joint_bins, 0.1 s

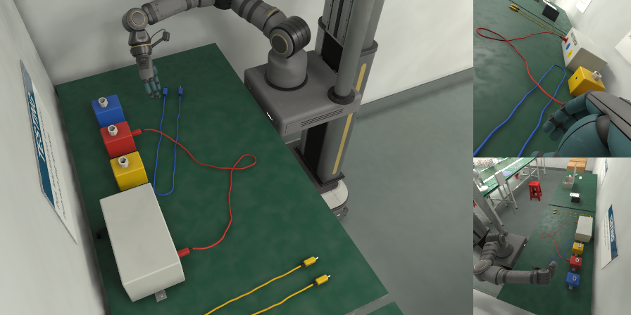R joints -113 -73 -93 83 -37 74 -51, 495 -44 84, -19 9 -98, 41 91 0, 24, tips 13 21 104, 18 58 105, 4 58 105. Torso joints 461. Base. Camera 653 960 940, -25 -59 -77, -92 40 -1

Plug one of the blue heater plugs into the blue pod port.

120 131 121 117 134 142 107 78 128 128 128 128 128 128 128 128 128 128 128 128 128
